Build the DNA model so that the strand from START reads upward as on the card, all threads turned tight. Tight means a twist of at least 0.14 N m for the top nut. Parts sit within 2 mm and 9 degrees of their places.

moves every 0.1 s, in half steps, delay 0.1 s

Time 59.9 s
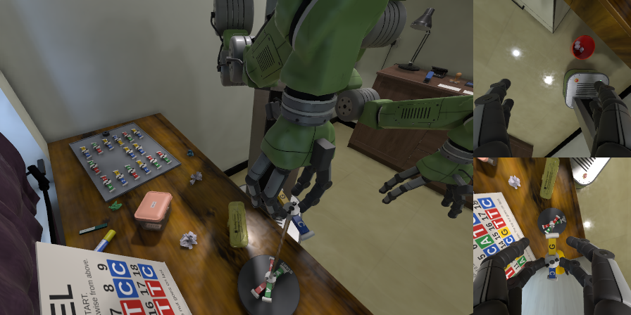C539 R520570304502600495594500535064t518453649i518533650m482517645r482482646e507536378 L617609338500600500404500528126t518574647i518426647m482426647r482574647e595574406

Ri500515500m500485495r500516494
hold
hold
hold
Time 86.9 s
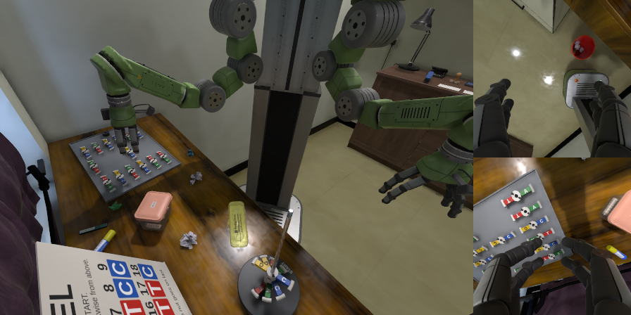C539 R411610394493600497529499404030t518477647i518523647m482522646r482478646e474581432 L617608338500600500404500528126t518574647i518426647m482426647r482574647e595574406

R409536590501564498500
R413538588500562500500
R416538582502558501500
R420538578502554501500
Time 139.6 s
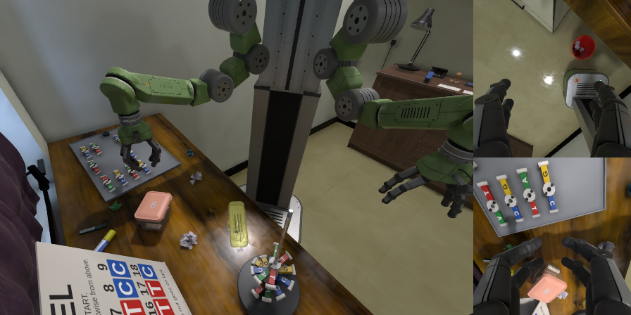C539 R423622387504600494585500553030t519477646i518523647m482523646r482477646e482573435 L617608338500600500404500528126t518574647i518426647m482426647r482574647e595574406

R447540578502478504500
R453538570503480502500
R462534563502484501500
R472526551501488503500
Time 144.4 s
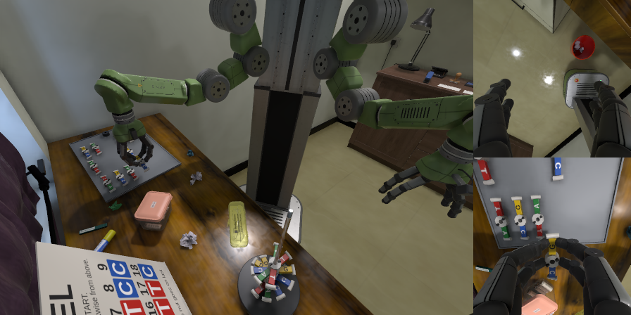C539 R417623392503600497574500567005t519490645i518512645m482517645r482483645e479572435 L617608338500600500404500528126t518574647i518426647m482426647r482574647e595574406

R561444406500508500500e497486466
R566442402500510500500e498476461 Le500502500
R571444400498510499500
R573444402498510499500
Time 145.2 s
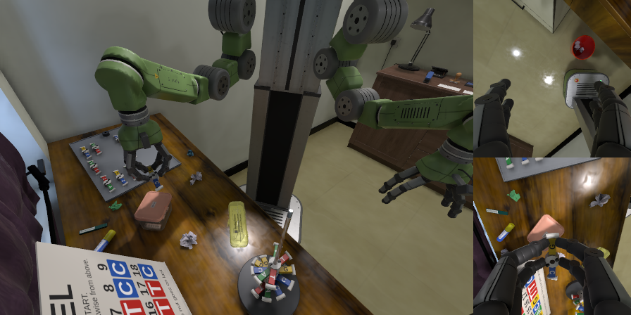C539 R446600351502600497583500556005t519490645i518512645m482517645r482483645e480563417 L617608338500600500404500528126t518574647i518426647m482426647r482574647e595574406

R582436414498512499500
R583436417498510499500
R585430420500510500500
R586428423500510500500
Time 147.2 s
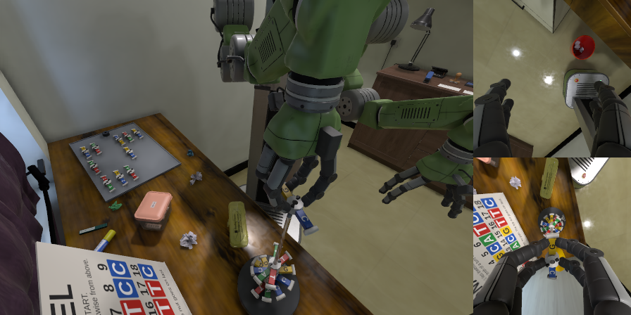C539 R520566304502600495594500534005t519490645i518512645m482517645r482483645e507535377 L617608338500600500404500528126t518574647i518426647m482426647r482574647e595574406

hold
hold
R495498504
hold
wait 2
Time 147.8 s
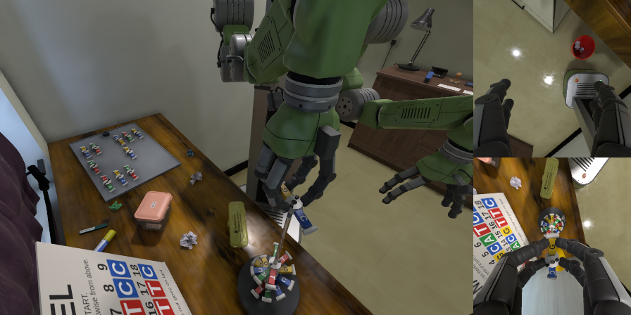C539 R520566304502600495594500534005t519490645i518512645m482517645r482483645e507535377 L617608338500600500404500528126t518574647i518426647m482426647r482574647e595574406

R500502504
R499504502
R499508502
R498512503
R498514503
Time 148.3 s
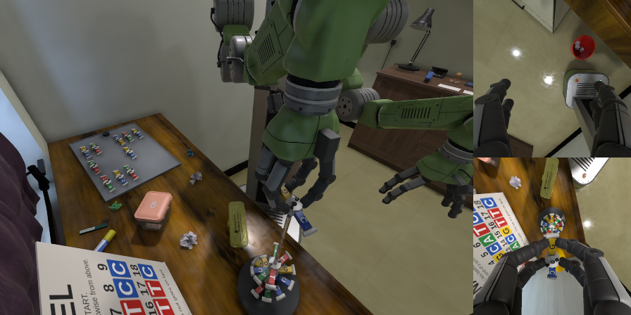C539 R520567304502600495594500534005t519490645i518512645m482517645r482483645e507536377 L617609338500600500404500528126t518574647i518426647m482426647r482574647e595574406

R498514503
R498512503
hold
hold
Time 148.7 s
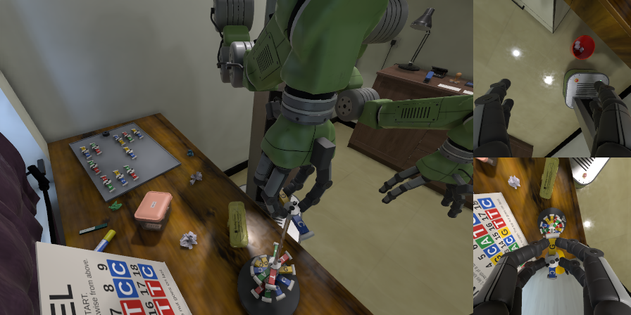C539 R520570304502600495594500534005t519490645i518512645m482517645r482483645e507539377 L617608338500600500404500528126t518574647i518426647m482426647r482574647e595574406

hold
Rt500504497i500487493m500468483
Rt500484501i500508500m500479491r500521491
Rt500477504i500514504
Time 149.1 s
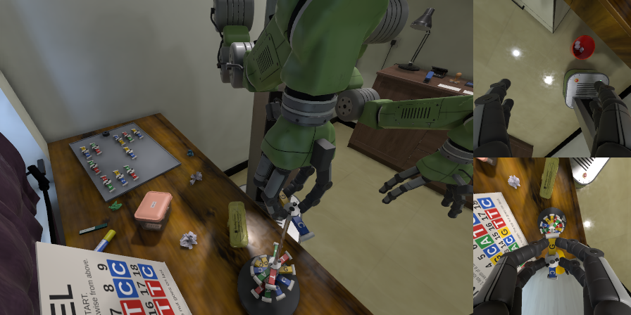C539 R520570304502600495594500534007t519488645i518511645m482517645r482483645e507539377 L617608338500600500404500528126t518574647i518426647m482426647r482574647e595574406

Rt500477504i500514504
Rt500477501i500515503m500479491
Rt500479499i500515502
Rt500482498i500515502m500486495r500515495
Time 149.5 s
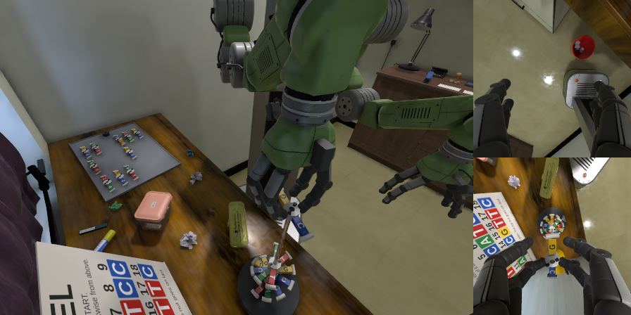C539 R520570304502600495594500534053t519459649i518528649m482517646r482482645e507539377 L617608338500600500404500528126t518574647i518426647m482426647r482574647e595574406

Rt500490499i500515501
Rt500497499i500515500r500515494
hold
hold
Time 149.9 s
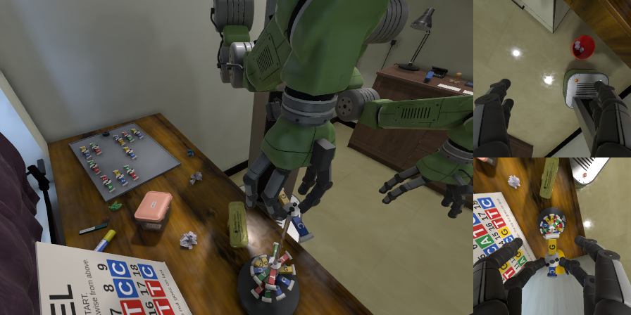C539 R520570304502600495594500534084t519446647i518547650m482518646r482482646e507539377 L617609338500600500404500528126t518574647i518426647m482426647r482574647e595574406

R498508503498500499500
R500522504496500500500
R500540504489500496500
R498554503481500493500
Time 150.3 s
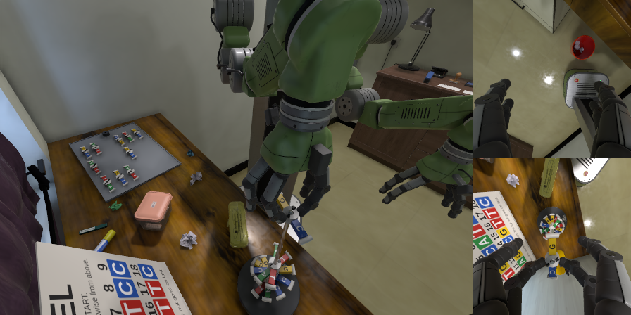C539 R520573304502600493594500534088t519446647i518550650m482518646r482482646e507542378 L617608338500600500404500528126t518574647i518426647m482426647r482574647e595574406

R497576505475500492500
R497590505469500489500
R497598505466500487500
R499596506468500488500
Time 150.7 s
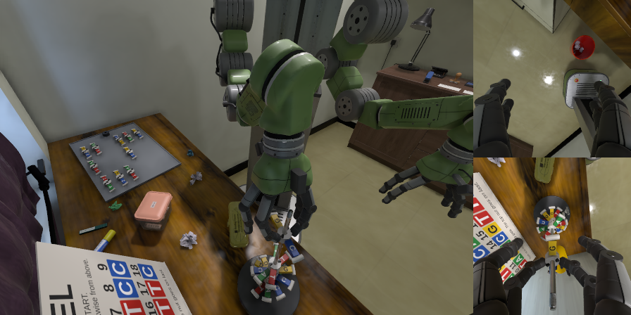C539 R520588304508597477594500534088t519446647i518550650m482518646r482482646e504565385 L617608338500600500404500528126t518574647i518426647m482426647r482574647e595574406

R500584504484500495500
R499570502502500501500
R500556500
R499544502
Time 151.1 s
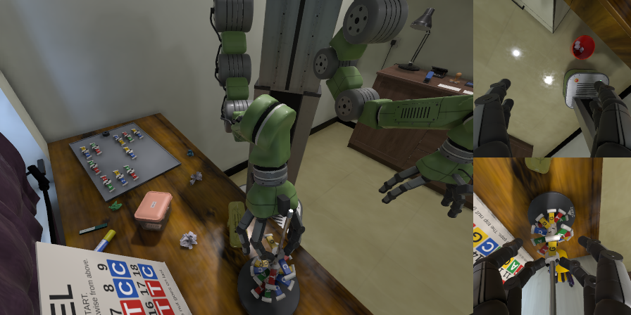C539 R520606304513593466594500534088t519446647i518550650m482518646r482482645e502581395 L617608338500600500404500528126t518574647i518426647m482426647r482574647e595574406

R501528503500500500500
R499516502
hold
R499502502
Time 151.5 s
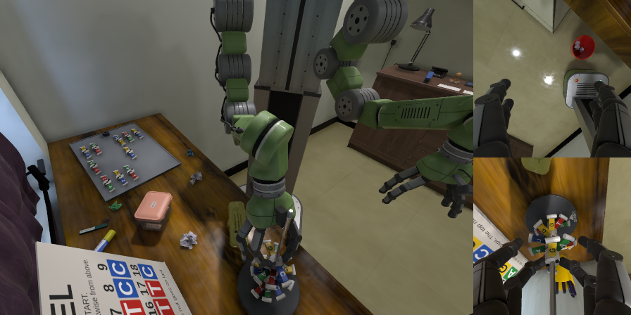C539 R520613304512594467594500534088t519446647i518550650m482518646r482482645e502583396 L617608338500600500404500528126t518574647i518426647m482426647r482574647e595574406

hold
hold
Rt500496500i500510497m500507500r500493500
Ri500512497r500493499
Ri500512497m500507499r500493499
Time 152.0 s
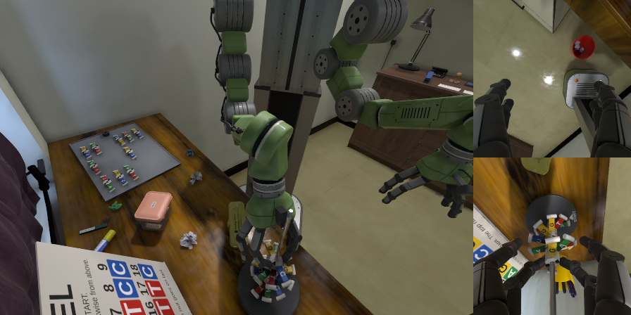C539 R520613304512594467594500534094t519444647i518555649m482520646r482480645e502583396 L617608338500600500404500528126t518574647i518426647m482426647r482574647e595574406

Rm500508500r500492500
Rm500504500r500496501
Rm500501502r500499502
Rm500499501
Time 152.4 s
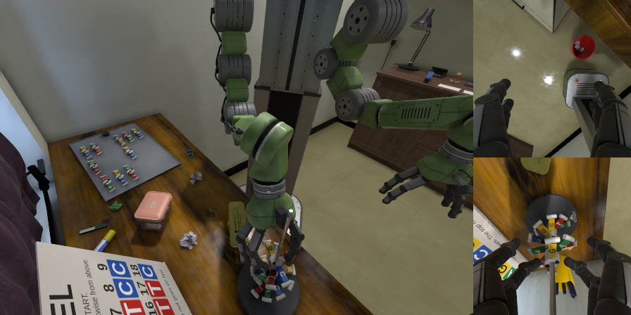C539 R520614304512594467594500534105t519443647i518564647m482527646r482472646e502583396 L617608338500600500404500528126t518574647i518426647m482426647r482574647e595574406

R498498503
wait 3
R500486504502500501500t500512500i500495500m500496500r500504500
R499472506503500502500t500517500i500489500
R496460511504500500500t500516500i500489500m500497500r500503500
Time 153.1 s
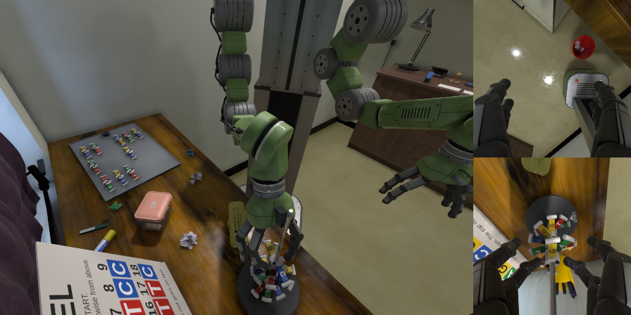C539 R520613304512594467594500534101t519445647i518563647m482526646r482474647e502583396 L617608338500600500404500528126t518574647i518426647m482426647r482574647e595574406

R491454518504500500500t500512499i500489500
R481456528506500501500t500512500i500489500
R469462535505498503500t500512500i500488500
R455470543505496503500t500512500i500488500
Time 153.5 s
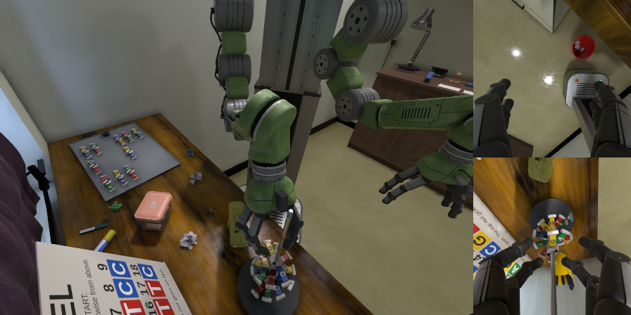C539 R518604308511595470594500534068t519465647i518549647m482523646r482477646e502580395 L618609338500600500404500528126t518574647i518426647m482426647r482574647e595574406

R446476551508496502500t500506500i500488500
R436482557508496502500t500504500i500488500
R427488564508494502500i500488500
R419492568508494502500i500495500m500499500r500501500
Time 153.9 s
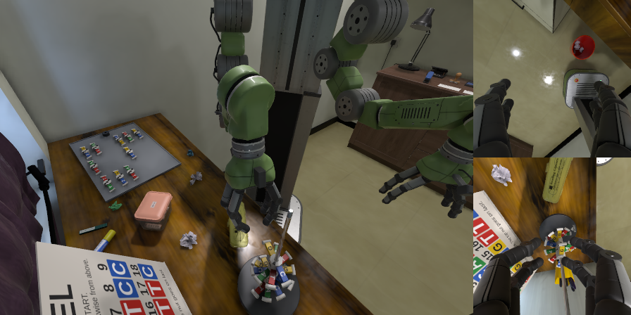C539 R507599318510596474593500537043t519476647i518534647m482523646r482477646e498579400 L617609338500600500404500528126t518574647i518426647m482426647r482574647e595574406

R412496573508494502500t500507498i500493498m500491498r500509498
R407502577508492502500t500501500i500494500m500500501r500499500
R404506582507490504500t500499500i500495500m500502500r500498500
R400508585509490505500
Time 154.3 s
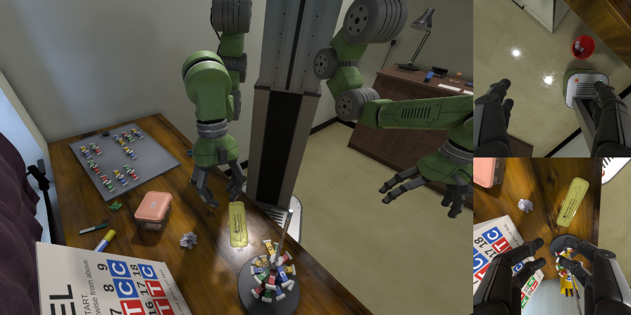C539 R491597331510597478591500541030t519480646i518526646m482519646r482481646e491578411 L617608338500600500404500528126t518574647i518426647m482426647r482574647e595574406

R398512588509492505500m500502500
R397516590510492503500
R398518593507490504500
R398520593507490504500
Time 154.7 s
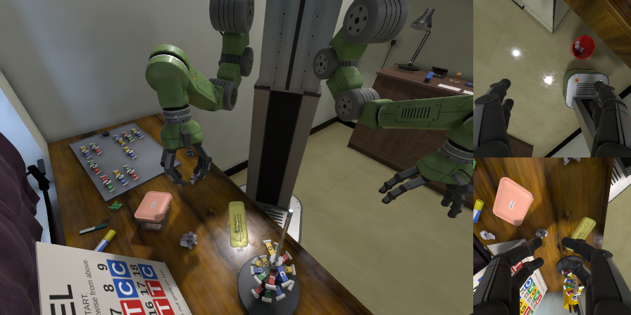C539 R467600350509598484588500547029t519477646i518523646m482523646r482477646e487575424 L617608338500600500404500528126t518574647i518426647m482426647r482574647e595574406

R401522592507490504500
R401526595509490505500
R403530596509490505500
R403532596507490504500
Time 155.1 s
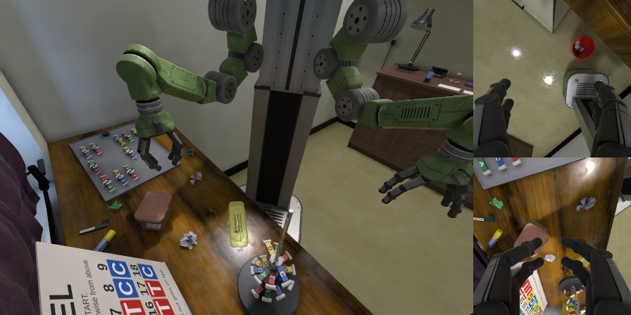C539 R446604370508599488584500554029t519477646i518523646m482523646r482477646e485573433 L617608338500600500404500528126t518574647i518426647m482426647r482574647e595574406

R404532594504490505500
R406536595504490505500
R409540597506490506500
R412542596507492504500
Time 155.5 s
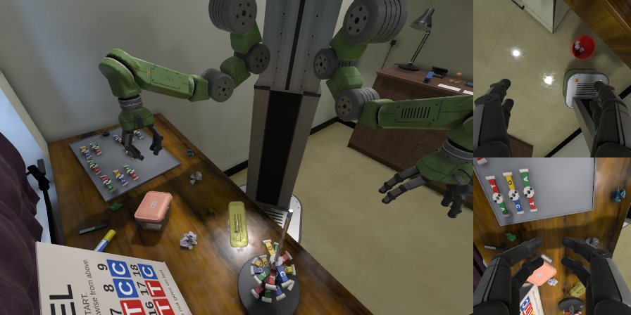C539 R428610386507599491581500559029t519477646i518523646m482523646r482477646e482573436 L617608338500600500404500528126t518574647i518426647m482426647r482574647e595574406

R413544595505492503500
R418546591502492504500
R423546586502492504500
R430544582502494504500
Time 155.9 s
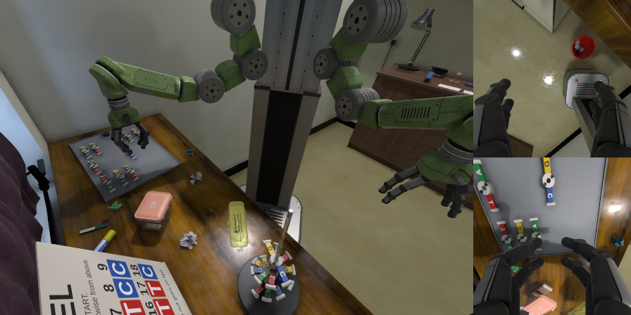C539 R409619406506600494577499564029t519477646i518523646m482523646r482477646e474575438 L617608338500600500404500528126t518574647i518426647m482426647r482574647e595574406

R436540576502494504500
R444538567502494504500
R452532557502494504500
R462526547
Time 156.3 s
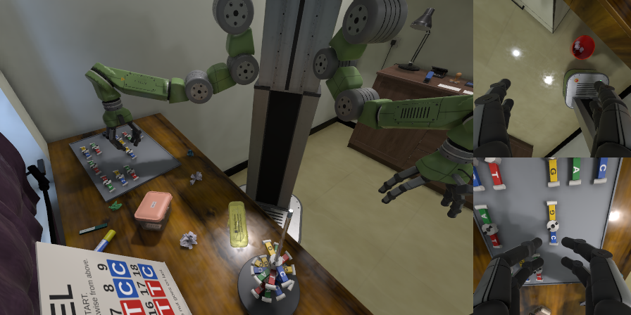C539 R395628422505600495574499567029t519477646i518523646m482523646r482477646e465576440 L617608338500600500404500528126t518574647i518426647m482426647r482574647e595574406

R474520536501498503500
R488516521
R498512508
hold
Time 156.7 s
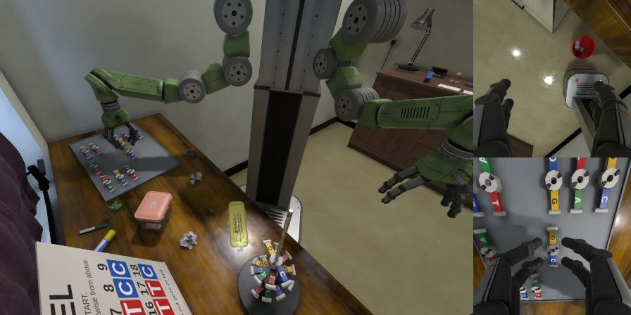C539 R387634431505600496572499569029t519477646i518523646m482523646r482477646e461577442 L617608338500600500404500528126t518574647i518426647m482426647r482574647e595574406

R502500501
R502500501
hold
hold
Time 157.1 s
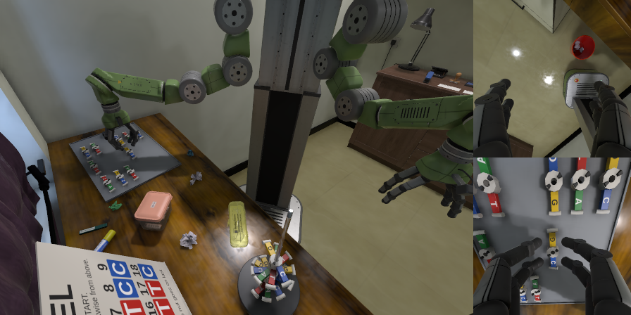C539 R387635431504600496572500569029t519477646i518523646m482523646r482477646e461577442 L617608338500600500404500528126t518574647i518426647m482426647r482574647e595574406

hold
Re504486500
R503498499
hold
hold
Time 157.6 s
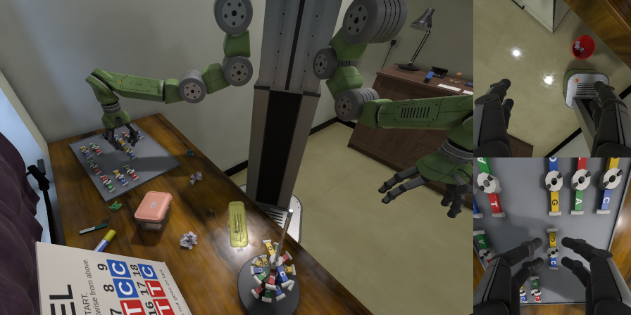C539 R387635431504600496572500569029t519477646i518523646m482523646r482477646e461576442 L617608338500600500404500528126t518574647i518426647m482426647r482574647e595574406

hold
R503506502
R502514504499498502500
R502524504
R502528504
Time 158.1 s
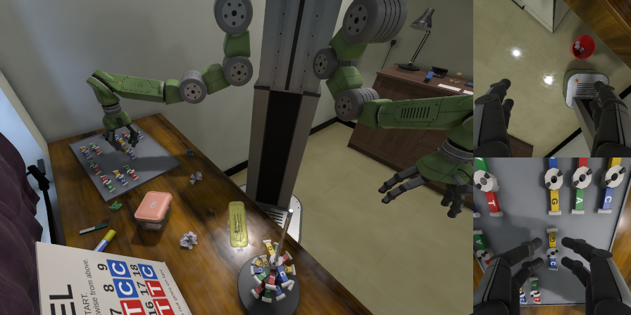C539 R387637431504600496572500570029t519477646i518523646m482523646r482477646e461577442 L617608338500600500404500528126t518574647i518426647m482426647r482574647e595574406

R502524501
R502516501
R502508501
R502502501
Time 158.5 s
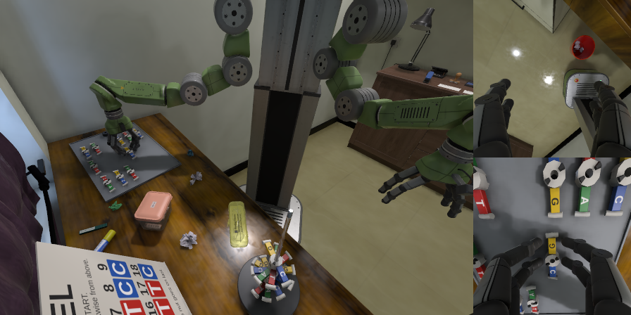C539 R387641431504600496572500570029t519477646i518523646m482523646r482477646e462579442 L617608338500600500404500528126t518574647i518426647m482426647r482574647e595574406

hold
hold
Rt500505500i500496500m500495500r500504500
hold
Rt500505500
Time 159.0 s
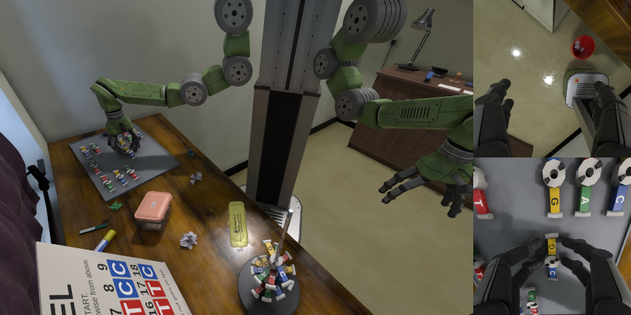C539 R387642431503600496572500570028t519478646i518522646m482522646r482478646e462579442 L617608338500600500404500528126t518574647i518426647m482426647r482574647e595574406

Rt500505500i500496500m500495500r500504500
Ri500496500m500501500r500499500
Rt500505500
R501500503500498500500t500505500i500496500m500501499
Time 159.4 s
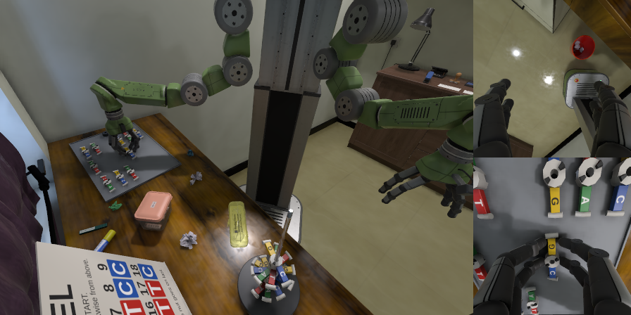C539 R387642431503600496572500570018t519484646i518518646m482519647r482480647e462579442 L617608338500600500404500528126t518574647i518426647m482426647r482574647e595574406

Ri500496501
Rt500505500i500496500
R502500501t500501500i500499500m500499500r500501500
R500498500t500510495i500486494m500486495r500515495
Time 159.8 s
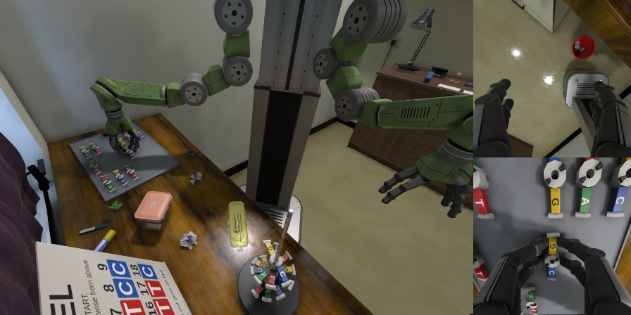C539 R387642431503600496571500570009t519489647i518514647m482520646r482479646e462579442 L617608338500600500404500528126t518574647i518426647m482426647r482574647e595574406

R500490500t500518490i500473486m500472488r500528488
R500476500t500524486i500465479m500466482r500534482
R503464499
R510460487
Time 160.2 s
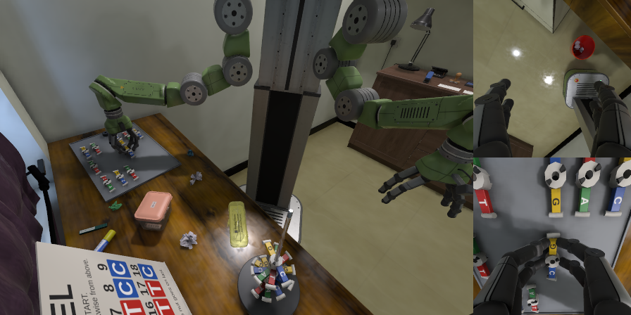C539 R387640431503600496571500570006t519491646i518513646m482517645r482483645e462579442 L617608338500600500404500528126t518574647i518426647m482426647r482574647e595574406

R515456472r500532483
R522454455
R529454440
R536452428502498501500
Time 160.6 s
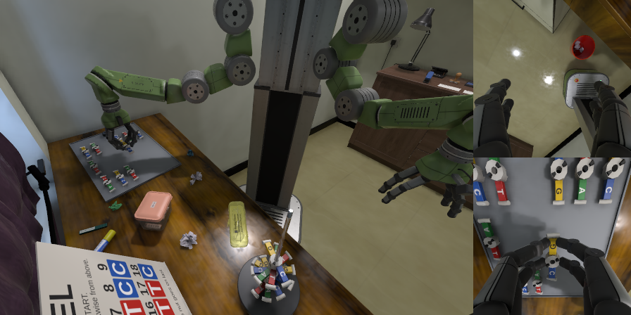C539 R390631425503600496571501570005t519491646i518513646m482517645r482483645e464576440 L617608338500600500404500528126t518574647i518426647m482426647r482574647e595574406

R541450420
R547448409
R550448402501498498500
R554448397
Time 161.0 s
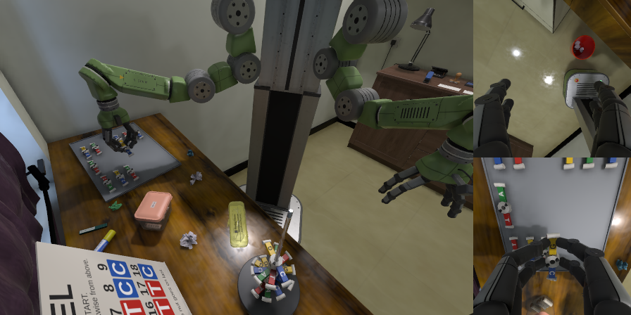C539 R398621408502600497570501571005t519491646i518513646m482517645r482483645e468573436 L617608338500600500404500528126t518574647i518426647m482426647r482574647e595574406

R558448395
R559448393498498499500
R562448393498496499500
R565448392
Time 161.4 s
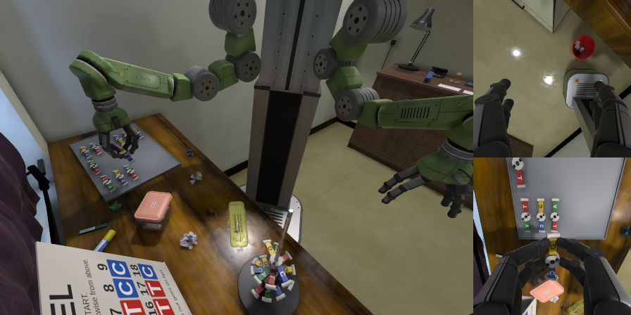C539 R410610385502600498569500572005t519491646i518513646m482517645r482483645e470568428 L617608338500600500404500528126t518574647i518426647m482426647r482574647e595574406

R566446393498498499500
R569448397498496499500
R572448399497496498500
R576446401497496498500
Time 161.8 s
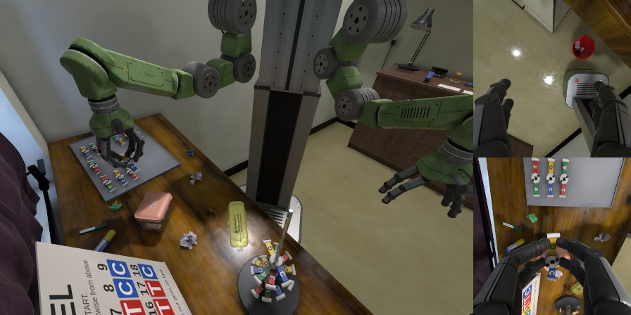C539 R423600365502600498568500573005t519491646i518513646m482517645r482483645e472562418 L617608338500600500404500528126t518574647i518426647m482426647r482574647e595574406

R578446405497496498500
R582444409496496495500
R586442414496496495500
R590442419495496497500
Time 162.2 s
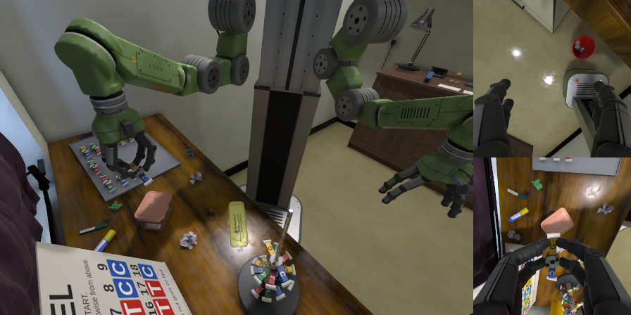C539 R442588342504600497566500576005t519491646i518513646m482517645r482483645e474553406 L617608338500600500404500528126t518574647i518426647m482426647r482574647e595574406

R596444422495494497500
R599444429496494495500
R601442432496494495500
R605446437
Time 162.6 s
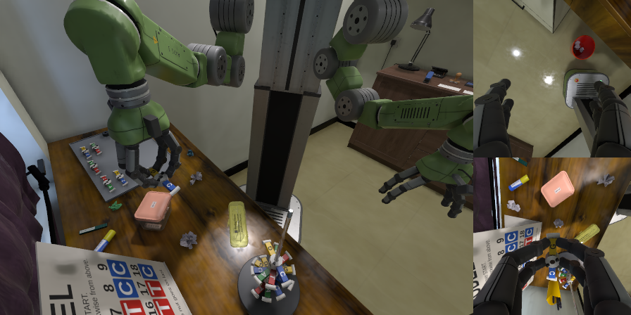C539 R462576325506600496563500578005t519491646i518513646m482517645r482483645e480543395 L617608338500600500404500528126t518574647i518426647m482426647r482574647e595574406

R608450444497496498500
R611456450498494499500
R610464456500494500500
R606476463499494502500
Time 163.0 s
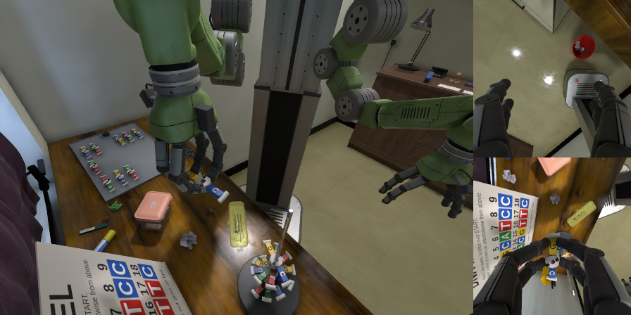C539 R485566312507600495560500580005t519491646i518513646m482517645r482483645e489534386 L617608338500600500404500528126t518574647i518426647m482426647r482574647e594574406

R600486469499496502500
R592498476499496502500
R581506481499496502500
R564512487501498503500
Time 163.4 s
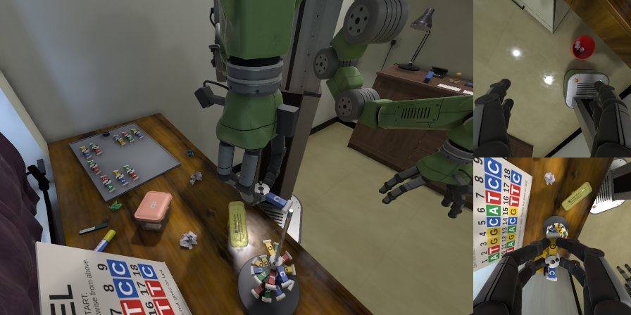C539 R507562305505600497557500582005t519491646i518513646m482517645r482483645e500530378 L617608338500600500404500528126t518574647i518426647m482426647r482574647e595574406

R546512493
R524512498500498500500
R506510501498498499500
hold
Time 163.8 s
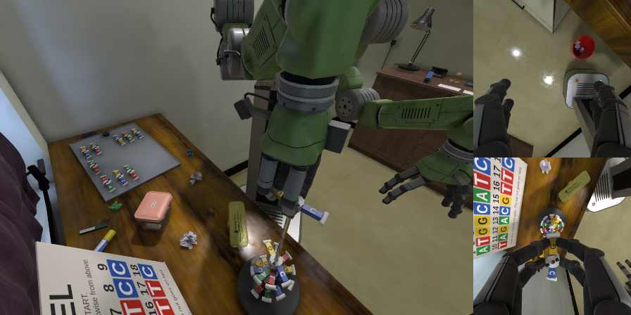C539 R518565302504600498556500583005t519491646i518513646m482517645r482483645e506532375 L618609338500600500404500528126t518574647i518426647m482426647r482574647e594574406

hold
hold
hold
hold
hold
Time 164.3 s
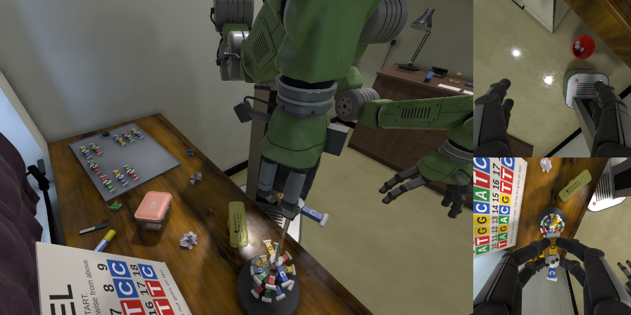C539 R518566302504600497555500583005t519491646i518513646m482517645r482483645e506533375 L618609338500600500404500528126t518574647i518426647m482426647r482574647e595574406

R497498505
hold
R497498505
hold
hold
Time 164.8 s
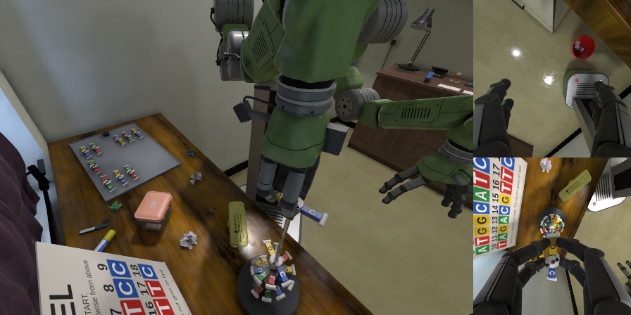C539 R518566303504600497555500583005t519491646i518513646m482517645r482483645e505533375 L617608338500600500404500528126t518574647i518426647m482426647r482574647e595574406

hold
R496502502500498500500
R496506502500496500500
R498508503
R498510503
